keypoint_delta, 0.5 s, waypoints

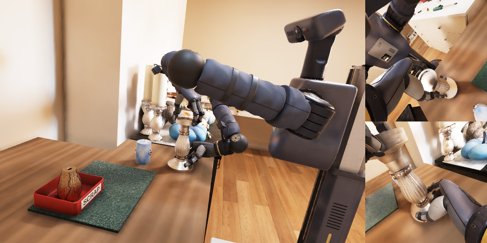R 41 370 797, -73 56 -38, -46 0 89, 41, tips 18 8 125, 18 84 126, 6 44 66, -10 41 59, -22 41 53. L 35 205 793, 1 100 1, -83 0 56, 65, tips 15 -7 124, 24 -86 125, 6 -87 125, -10 -42 56, -22 -42 51. Camera 397, 3 26 97, 99 -11 0

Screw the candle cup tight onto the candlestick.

R499504501495502513509502487t495506500i498494500m500500500r500500500l500500500 L499501500500500517500499482t499506500i500494500m500494500r500501501l500500500
